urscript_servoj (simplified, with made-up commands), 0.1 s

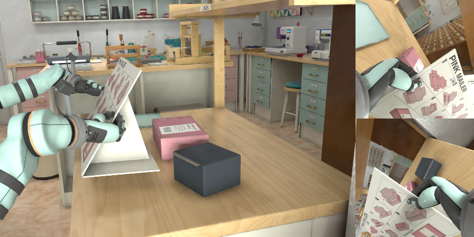R joints 45 29 -5 106 50 -59 139, 674 -144 960, 53 84 13, 75 -39 -53, 0, tips 14 35 104, 18 44 105, 4 44 105. L joints 72 34 -1 45 112 -74 77, 767 194 961, 10 -99 8, -83 -4 55, 0, tips 12 -34 104, 18 -43 105, 2 -43 105. Torso joints 142. Base. Camera 438 -837 1142, 48 84 -26, 86 -50 -3
right: servoj([0.7793, 0.5013, -0.0895, 1.8467, 0.8758, -1.0247, 2.4343])
right: rq_move(255)
right: set_thumb([0.014, 0.035, 0.104])
right: set_index([0.018, 0.044, 0.105])
right: set_middle([0.004, 0.044, 0.105])
left: servoj([1.2650, 0.5963, -0.0251, 0.7825, 1.9484, -1.2913, 1.3426])
left: rq_move(255)
left: set_thumb([0.012, -0.034, 0.104])
left: set_index([0.018, -0.043, 0.105])
left: set_middle([0.002, -0.043, 0.105])
set_torso([0.142])
set_base([0.000, 0.000, 0.0000])

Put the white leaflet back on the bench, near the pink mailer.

right: servoj([0.7349, 0.4829, -0.1001, 1.8290, 0.8505, -0.9594, 2.3855])
right: set_thumb([0.019, 0.065, 0.086])
right: set_index([0.016, 0.024, 0.094])
right: set_middle([0.004, 0.031, 0.097])
left: servoj([1.2372, 0.5749, -0.0103, 0.7541, 1.9516, -1.2791, 1.2771])
left: set_thumb([0.016, -0.064, 0.087])
left: set_index([0.016, -0.020, 0.092])
left: set_middle([0.005, -0.032, 0.098])
